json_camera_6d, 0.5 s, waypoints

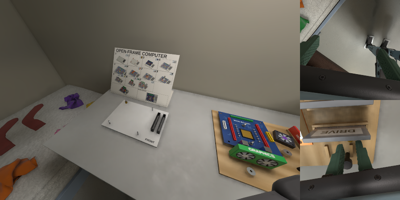R 807 166 375, 0 75 66, 18 -64 74, 22. L -491 217 261, 0 76 65, 99 -11 13, 110. Base. Camera 438, 0 -75 -66
{"right": {"position": [0.807, 0.166, 0.375], "rotation": [-0.983, -0.123, 0.137, 0.184, -0.644, 0.742], "gripper": 0.022}, "left": {"position": [-0.491, 0.217, 0.261], "rotation": [-0.170, -0.644, 0.746, 0.985, -0.115, 0.126], "gripper": 0.110}, "base": [0.000, 0.000, 0.000]}

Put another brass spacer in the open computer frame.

{"right": {"position": [0.807, 0.194, 0.399], "rotation": [-0.983, -0.123, 0.136, 0.184, -0.646, 0.741], "gripper": 0.022}, "left": {"position": [-0.491, 0.217, 0.261], "rotation": [-0.171, -0.644, 0.746, 0.985, -0.115, 0.126], "gripper": 0.110}, "base": [0.000, 0.000, 0.000]}
